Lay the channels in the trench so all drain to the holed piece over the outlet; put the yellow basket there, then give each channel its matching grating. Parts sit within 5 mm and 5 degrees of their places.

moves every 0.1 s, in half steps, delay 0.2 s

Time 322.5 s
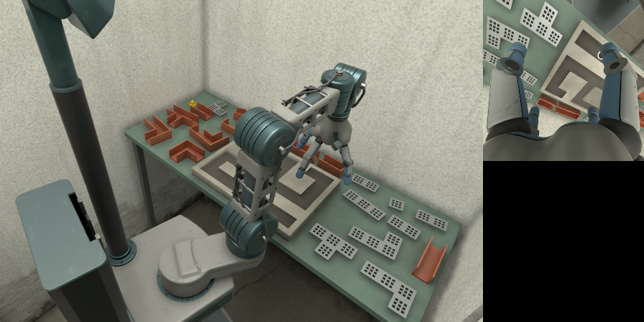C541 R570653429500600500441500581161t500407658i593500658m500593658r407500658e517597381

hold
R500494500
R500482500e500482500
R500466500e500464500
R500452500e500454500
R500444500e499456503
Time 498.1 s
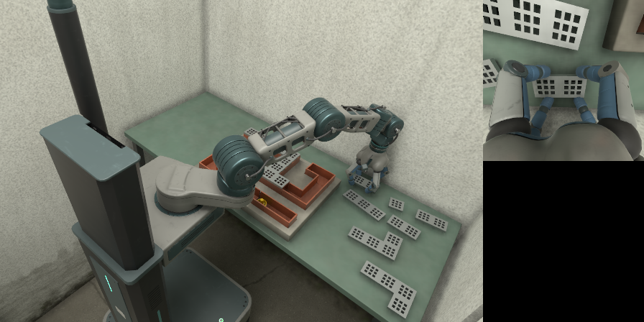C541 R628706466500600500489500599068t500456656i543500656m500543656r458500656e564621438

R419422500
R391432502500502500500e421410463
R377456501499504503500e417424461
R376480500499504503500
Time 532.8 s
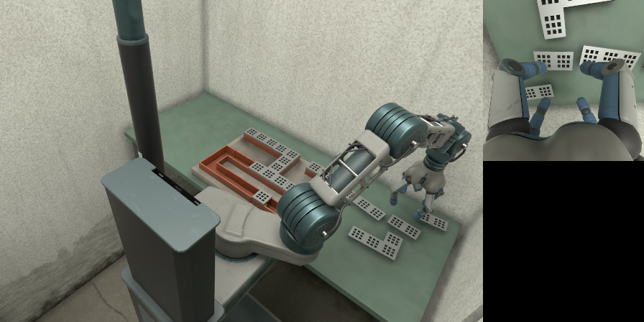C541 R655689424498600500494500600088t500447657i553500657m500553657r447500657e596604395

R575560501499488496500
R545546504
R520524506501496497500
hold
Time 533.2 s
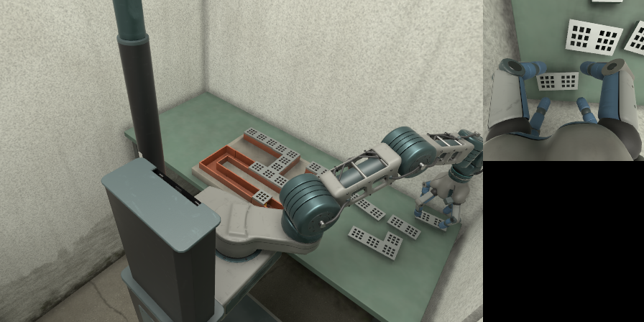C541 R674700423499600500483500599088t500447657i553500657m500553657r447500657e608621400

hold
hold
hold
hold
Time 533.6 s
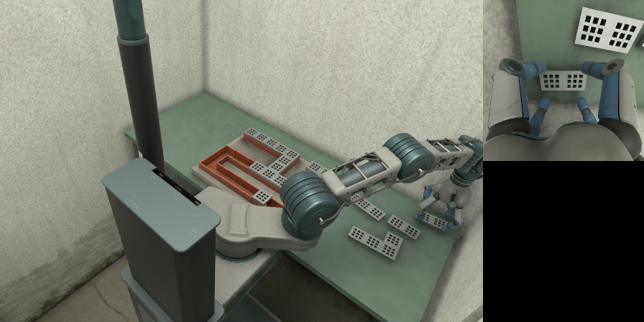C541 R675702423499600500482499598088t500447657i553500657m500553657r447500657e608623400

R501502502
R501506502499500498500
R499516503
R498522501
R500522500e502516496
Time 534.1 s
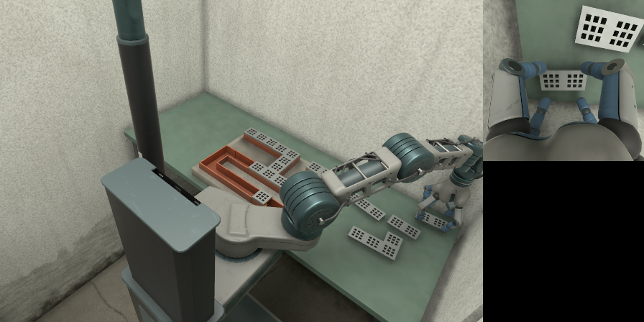C541 R675703424500600500482500598088t500447657i553500657m500553657r447500657e608623401

R500520500
R500514500
R500508500t500505500i495500500m500495500r505500500
hold
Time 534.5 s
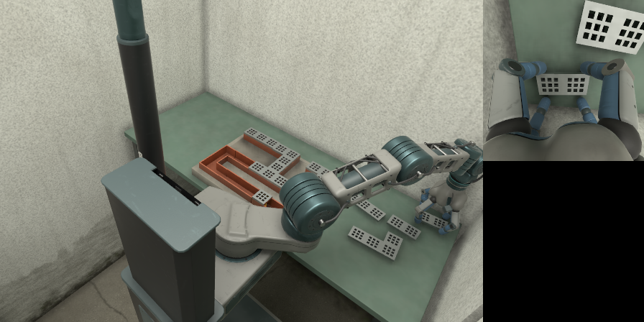C541 R675707423500600500482500598088t500447657i553500657m500553657r447500657e609626400

Rt500505500i495500500r505500500
Rt500505500i495500500m500495500r505500500
Ri495500500r505500500
Ri495500499m500495499r505500499
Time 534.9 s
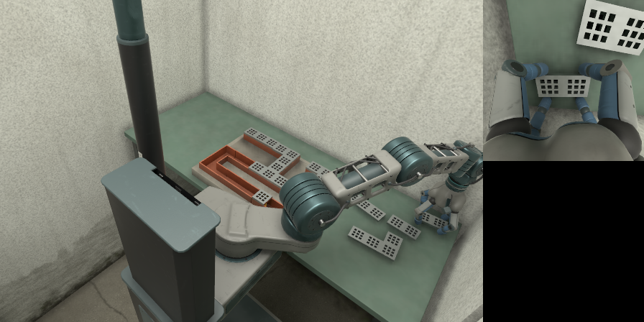C541 R675708424500600500482500598078t500452657i549500657m500549657r452500657e609626400

Rt500510498i484500496m500484496r516500496
Rt500518495i473500492m500473492r527500492
R500498500t500520494i471500490m500471490r530500490
R498488501t500517495i474500492m500475492r526500492
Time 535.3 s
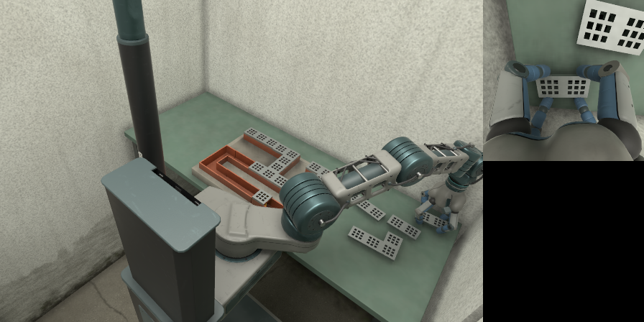C541 R675708424500600500482500598069t500456657i543500657m500543657r457500657e609626400

R496472501t500513496i478500493m500479493r522500493
R478448500500502500500t500511497i481500495m500482495r519500495
R456428498t500510497i484500495m500484495r517500495
R423422495500502500500t500510498i484500496m500484496r516500496
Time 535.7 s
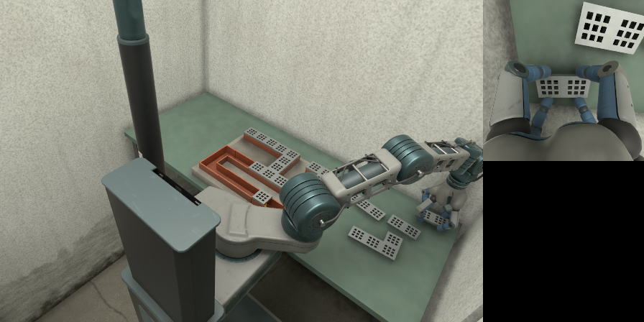C541 R674703424500600500483500598068t500456657i543500657m500543657r457500657e607621399

R397432496500504500500t500509498i485500496m500485496
R382456495
R378478496499502503500r515500496
R378494496
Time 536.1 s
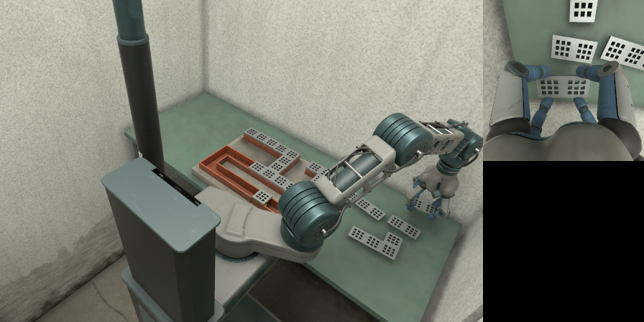C541 R654689423502600500485500599069t500456657i543500657m500543657r457500657e592601393

R378498496499502503500
R378500496499504503500e428462466
R378500496e427464464
R377500494501502502500
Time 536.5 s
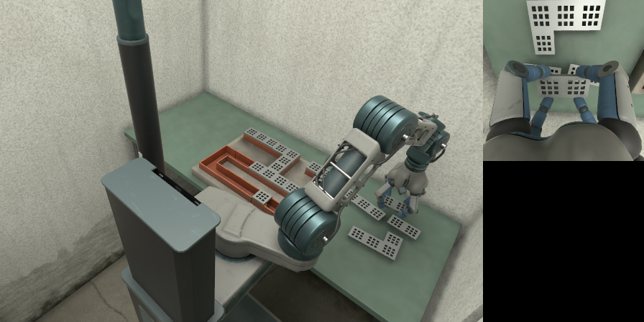C541 R629688422501600500487501599069t500456657i543500657m500543657r457500657e575589386

R376500497501502502500
R378500496499502503500
R378500496499502503500
R379500498499504503500
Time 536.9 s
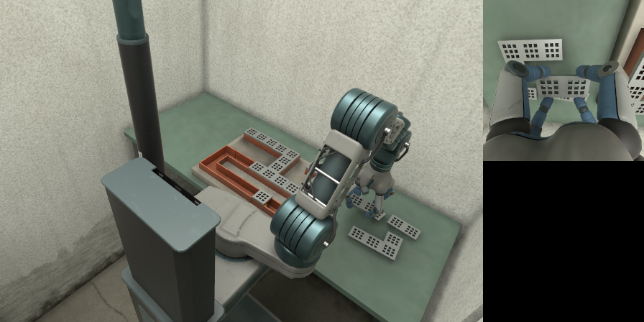C541 R603688421501600500488500599069t500456657i543500657m500543657r457500657e560582379

R378498496
R378498496499502503500
R378500496499502503500
R379500498499502503500e464498464
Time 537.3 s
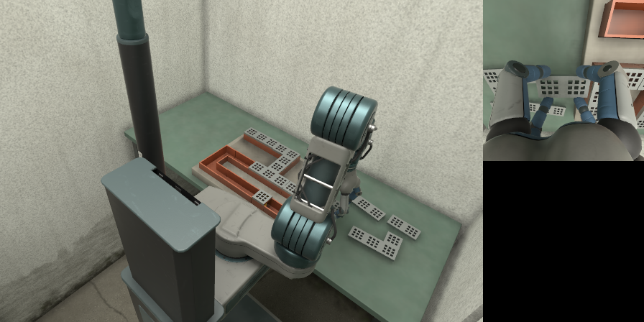C541 R577688420501600500491500600069t500456657i543500657m500543657r457500657e548578371

R381500497499502503500e470500469
R390498496
R409500500501502502500
R439502502
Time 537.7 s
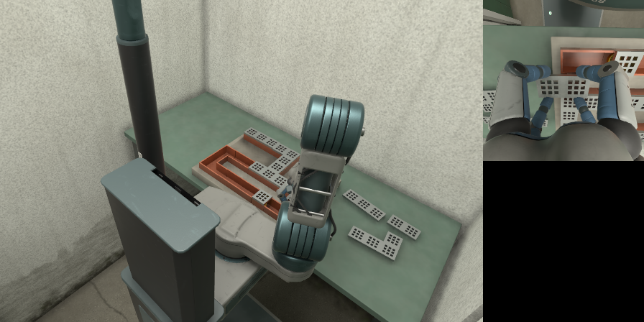C541 R552688419501600500492500600069t500456657i543500657m500543657r457500657e542577364

R467502500499502503500
R487502502
Ri485499496r515499496
Ri485499496r515499496
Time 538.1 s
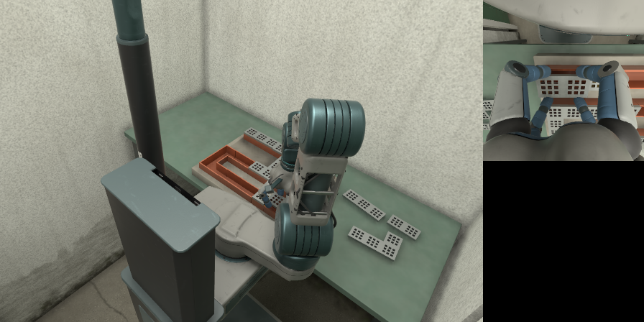C541 R544689419501600500494500600069t500456657i543500657m500543657r457500657e542577364

Ri485499496r515499496
Ri485499496r515499496
Ri485499496r515499496
Ri485499496r515499496
Ri485498496r515498496
Ri485498496r515498496
R500502500i485498496r515498496
R500504500i485498496r515498496
R499510498i485498496r515498496
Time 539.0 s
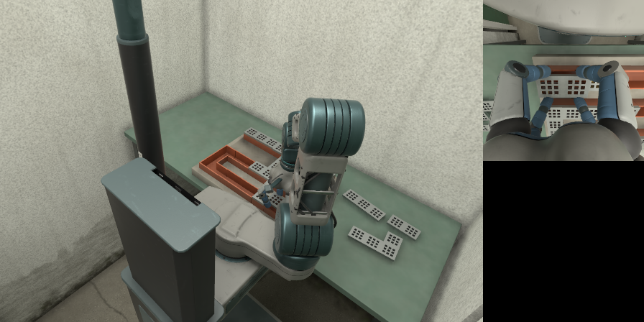C541 R544689419500600500494500600069t500456657i543500657m500543657r457500657e542577364

R499516498i485498496r515498496
R500518500502498499500i485498496r515498496e493502512
R502512499i485498496r515498496e490502507
R500504500i485498496r515498496e492502503
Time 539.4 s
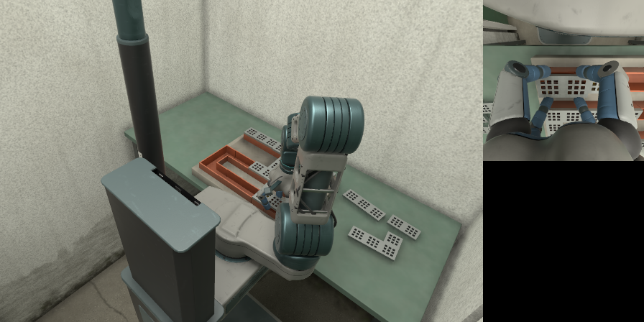C541 R544692419500600500493500600069t500456657i543500657m500543657r457500657e542578366

R498502501i485498496r515498496
R499504503i485498496r515498496
R498506501i485498496r515498496
R500506500i485498496r515498496
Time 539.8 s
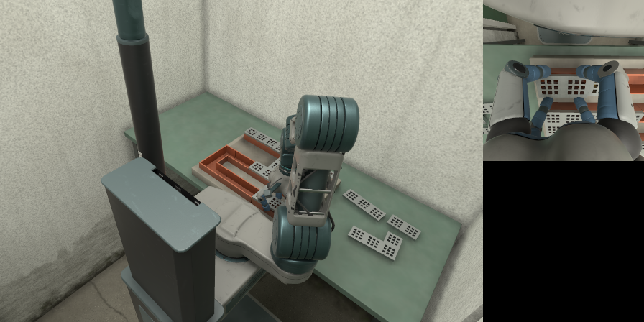C541 R544693419501600500493500600069t500456657i543500657m500543657r457500657e541578367

R500506500i485498496r515498496
R500504500i485498496r515498496
Ri485498496r515498496
Ri485498496r515498496
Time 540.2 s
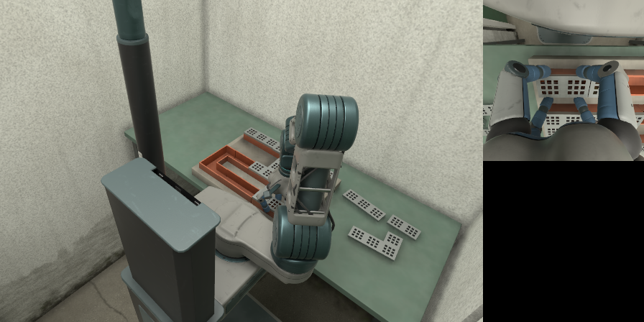C541 R543694419501600500493500600069t500456657i543500657m500543657r457500657e541578368

Ri485498496r515498496
Ri485498496r516498496
Ri485498496r516498496
Ri485498496r515498495
Rt500507498i489498497m500489497r512498497
Rt500502499i496499499m500496499r504499499
Rt500499500i501500500m500501500r499500500
Rt500497500i503500500m500503500r497500500
Rt500495500i505500500m500505500r495500500
Rt500493500i507500500m500507500r493500500
Rt500495501
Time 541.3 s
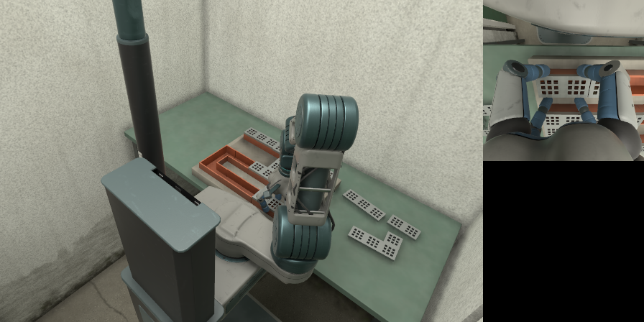C541 R543694419501600500493500600076t500452657i547500657m500547657r453500657e541578368

Rt500498501m500503501
R500498500i501500501
R500488500
R502476499
R509470499
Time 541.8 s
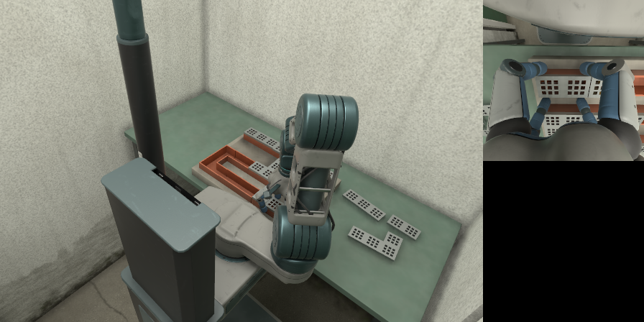C541 R543694419501600500493500600086t500448657i552500657m500552658r448500657e541578367

R521472499500502500500t500498500i501500500m500501500r499500501
R548484500
R578494499498502501500t500499500
R605500496498502501500
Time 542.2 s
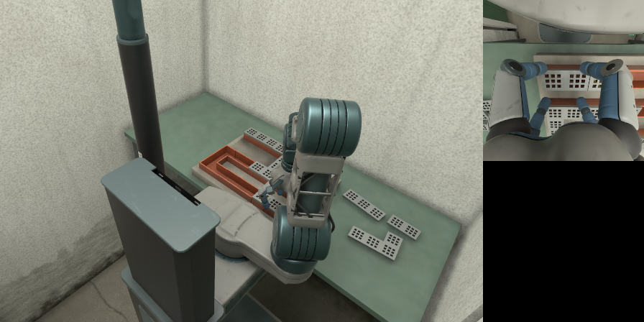C541 R547688419500600501493499600087t500447657i552500658m500552658r447500657e541577363

R621500495
R625500495
R627500496501502497500
R627502496
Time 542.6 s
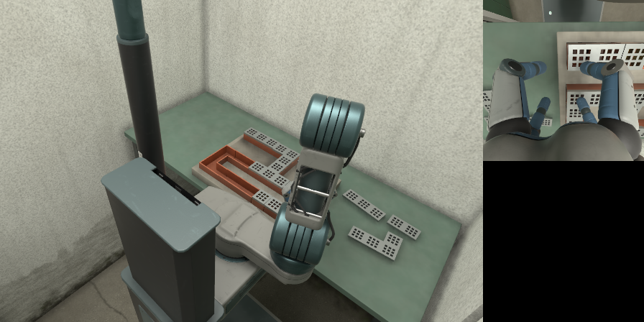C541 R569688418499600500494500600088t500447657i553500658m500553658r447500658e546578368

R627500496501502497500
R627500496
R627500496499502498500e566532528
R628500498
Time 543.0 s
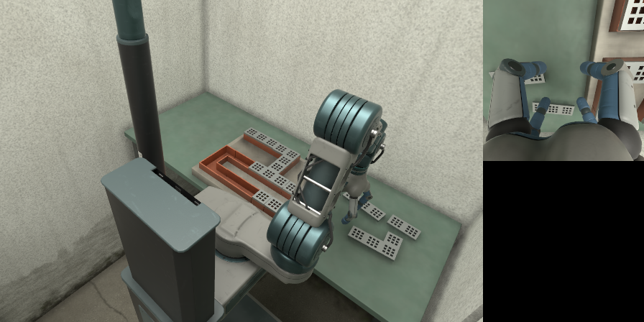C541 R596688417499600500496500600088t500447657i553500658m500553658r447500658e558582375

R627504496501502497500
R628514498501502497500
R625528497501502497500
R613548498501502497500
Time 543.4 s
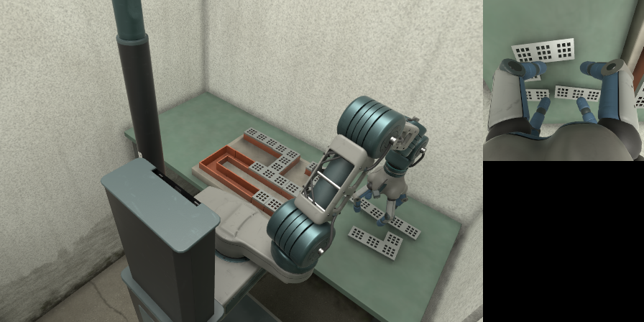C541 R623689416499600500497500600088t500447657i553500658m500553658r447500658e574590381

R595564500
R563554502501502497500
R533534503
R509514503
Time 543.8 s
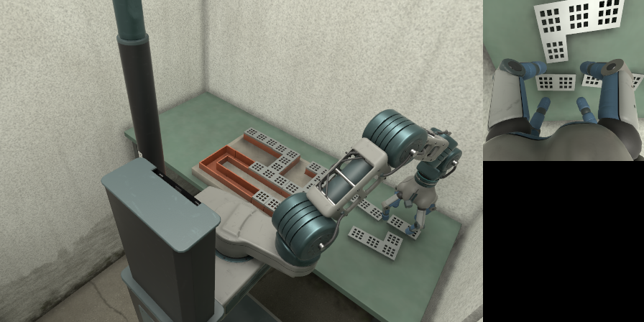C541 R645699415499600500498500600088t500447657i553500658m500553658r447500658e590601386

hold
R499502503
hold
hold
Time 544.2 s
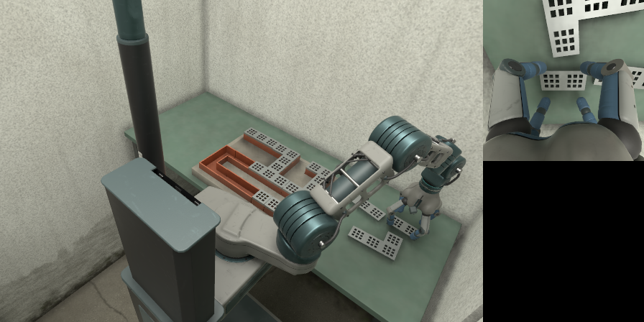C541 R648702415500600500498500600088t500447657i553500658m500553658r447500658e591602387

R500502500
R500506500
R500514500498500501500
R499522503
R499524503
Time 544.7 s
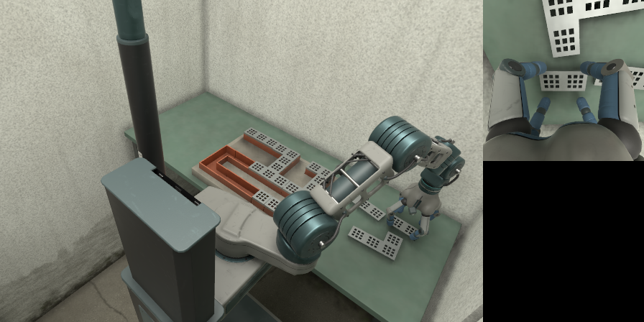C541 R648704415500600500498500600088t500447657i553500658m500553658r447500658e591603387

R500522500
R501514497
R500508500t500505500i495500500m500495500r505500500
hold
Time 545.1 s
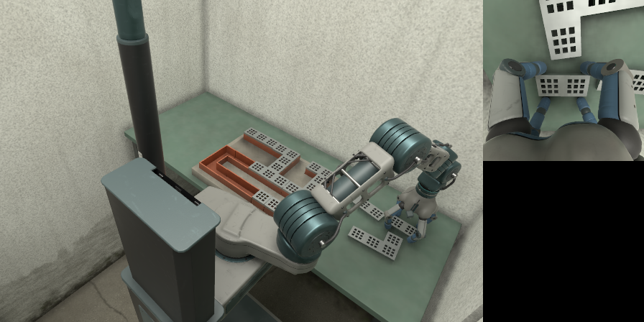C541 R648708415500600500498500600088t500447657i553500658m500553658r447500658e593605388

Rt500505500i495500500m500495500r505500500
Rt500505500i495500500m500495500r506500500
Rt500505500i495500500m500495500
Rt500502499i496500499m500497499r504500499
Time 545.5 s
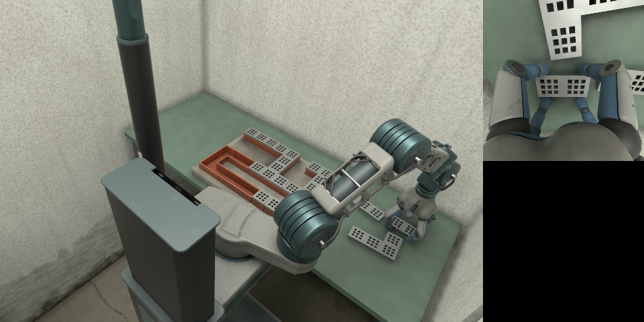C541 R648708415500600500498500600077t500453658i548500658m500548658r451500658e593605388

Rt500509497i484500496m500485496r516500496
Rt500516495i474500492m500474492r527500492
R500500500t500519495i470500490m500470490r530500490
R500488500t500517495i473500491m500473491r527500491
R496474501t500514496i476500492m500476492r524500492
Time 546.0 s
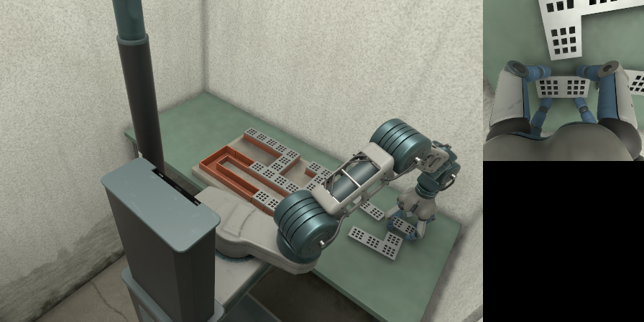C541 R648708415500600500498500600067t500457656i543500657m500543657r456500657e593605388

R478448510t500512497i480500494m500480494r520500494
R458430520t500510498i482500495m500482495r518500495e456460491
R429424534i484500496m500483496r517500496
R407432544t500509498i485500496m500484496r516500496
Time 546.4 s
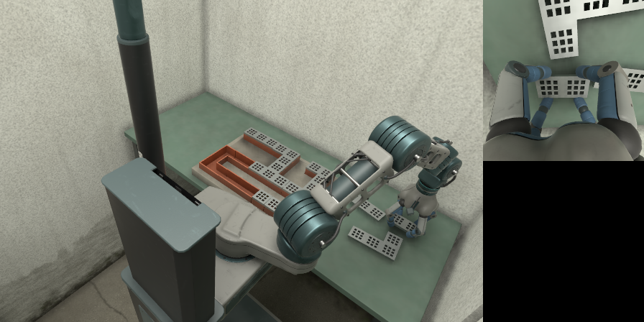C541 R645701417500600500498500600067t500458656i543500657m500543657r456500657e587599387

R393456553500498500500t500508498m500485496r515500496
R387480554i486500497m500486497r514500497
R386494553t500507499i487500497m500487497r513500497
R387498554
